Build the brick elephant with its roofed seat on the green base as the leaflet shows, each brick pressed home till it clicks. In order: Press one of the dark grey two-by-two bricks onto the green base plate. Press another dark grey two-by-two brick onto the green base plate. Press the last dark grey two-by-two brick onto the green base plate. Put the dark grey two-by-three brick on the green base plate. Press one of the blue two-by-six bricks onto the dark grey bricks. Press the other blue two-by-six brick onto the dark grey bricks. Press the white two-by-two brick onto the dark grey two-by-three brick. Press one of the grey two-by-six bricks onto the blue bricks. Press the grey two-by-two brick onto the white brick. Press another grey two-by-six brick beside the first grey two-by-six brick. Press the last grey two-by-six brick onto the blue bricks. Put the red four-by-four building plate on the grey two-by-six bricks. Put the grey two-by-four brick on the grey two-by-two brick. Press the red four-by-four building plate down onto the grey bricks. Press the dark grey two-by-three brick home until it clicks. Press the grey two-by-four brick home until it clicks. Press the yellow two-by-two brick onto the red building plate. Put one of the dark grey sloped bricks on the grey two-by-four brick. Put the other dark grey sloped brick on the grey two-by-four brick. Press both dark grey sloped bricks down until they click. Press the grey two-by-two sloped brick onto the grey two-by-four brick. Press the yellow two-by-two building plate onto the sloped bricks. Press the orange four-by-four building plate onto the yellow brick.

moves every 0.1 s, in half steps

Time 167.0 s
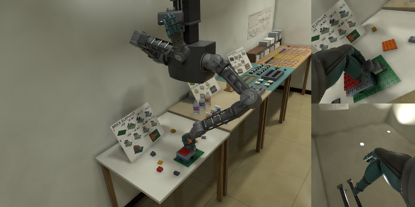C526 R512537569463409519511475404096t515488623i521606624m504606625r487607622e466571644 L533750588503600503571500430025t516475624i523435625m507435623r490457556e620652553

L506528505m499514496
L506530505
hold
L504528505
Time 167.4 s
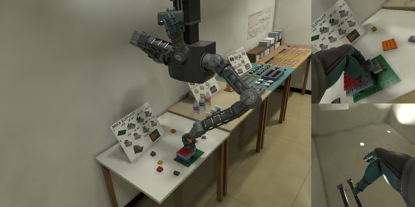C526 R512537569463409519511475404096t515488623i521606624m504606625r487607622e466571644 L533750588503600502571499430025t516474624i523434625m507434624r490457556e620652553

L504518505
L504506505
L504504505
hold
